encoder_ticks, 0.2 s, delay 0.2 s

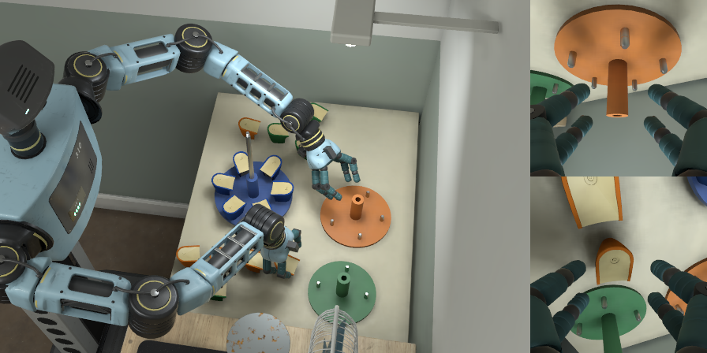R joints 79 7 -99 67 -101 64 165, 547 38 81, 18 15 -97, 19 96 18, 60, tips 19 -38 131, 19 38 131, -19 38 131, -19 -39 131. L joints 68 49 -89 71 -83 27 68, 661 250 92, 58 -40 -71, 56 83 0, 54, tips 18 35 131, 19 -35 131, -19 -35 131, -19 35 131. Torso joints 759. Base. Camera 671 -664 1537, -12 53 -84, 99 16 -4
2951,2127,919,2810,895,2773,3929,60,19,-38,131,19,38,131,-19,38,131,-19,-39,131,2826,2608,1036,2861,1105,2360,2827,54,18,35,131,19,-35,131,-19,-35,131,-19,35,131,759,0,0,2048

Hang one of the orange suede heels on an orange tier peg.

2951,2127,919,2809,895,2772,3929,60,19,-38,131,19,38,131,-19,38,131,-19,-39,131,2793,2516,1059,2738,1144,2351,2753,56,18,36,131,19,-36,131,-19,-36,131,-19,36,131,759,0,0,2048
